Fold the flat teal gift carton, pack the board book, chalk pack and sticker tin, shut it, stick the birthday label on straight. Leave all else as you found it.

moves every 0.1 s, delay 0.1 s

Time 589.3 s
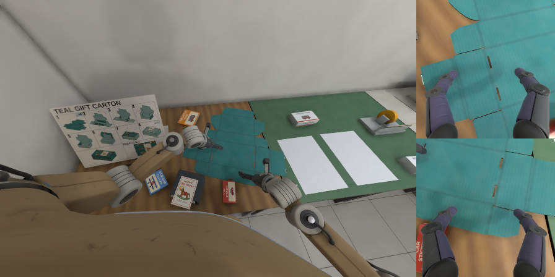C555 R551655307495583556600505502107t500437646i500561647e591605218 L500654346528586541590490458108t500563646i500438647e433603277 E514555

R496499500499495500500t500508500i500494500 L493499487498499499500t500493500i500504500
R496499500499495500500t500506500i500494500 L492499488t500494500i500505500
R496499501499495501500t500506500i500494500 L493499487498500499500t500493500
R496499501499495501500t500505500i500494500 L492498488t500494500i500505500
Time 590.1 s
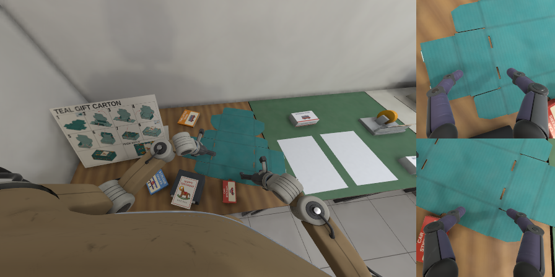C555 R549655309487584552599505516076t500454646i500547646e585607217 L494654336530588538590486460082t500548646i500449647e429607267 E514555

R497499500499495501500t500503496i500495495 L493499487498499499500t500496497i500505499
R496498500499495501500t500505494i500495493 L493499487t500500499i500506500
R496499500499495500500t500505493i500496493 L493499487498500499500t500494502i500519493
R497499501499496500500i500496493 L492499488498500499500t500496496i500505493
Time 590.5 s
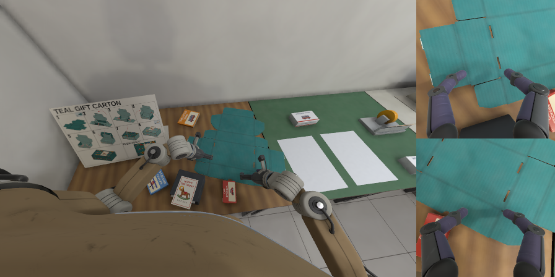C555 R547655309482585550597506523064t500460641i500540642e581608218 L491654330532588536591483461070t500543644i500456646e428608261 E514555

R497499501499496500500t500505494i500495493 L493499488498500499500t500494492i500501493
R496499501499495500500t500502497i500495493 L493499488498500500500t500494488i500497493
R497499501499495500500t500504497i500495496 L493499487498500500500i500501494
R497501501499495500500t500506497i500495498 L493500488498499499500t500496495i500504493
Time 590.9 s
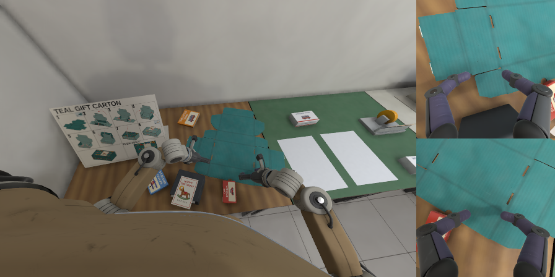C555 R546655310479586547595506530050t500466633i500533633e578608221 L488654325533589533590481461056t500536637i500464637e430609254 E514555

R497505500499496501500i500496499 L494505489i500504496
R498514500499497501500t500500502i500494498 L497513493t500497502i500505499
R499522500t500497501i500498500 L498520497t500495503i500513496
R500523499t500502499 L499518499t500502501i500501499
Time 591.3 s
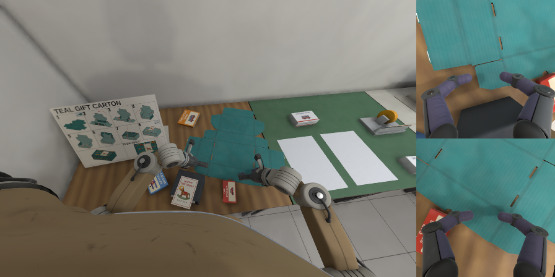C555 R545658310476586545593508535040t500471631i500528630e578608223 L486657321533589531590480462047t500532633i500469631e428609251 E514555

R501517499t500510495i500491497 L499512499t500500496
R501509498500500499500t500502498i500501501 L500506498t500501496
R499508496t500499500i500503504 Lt500499497
Ri500505505
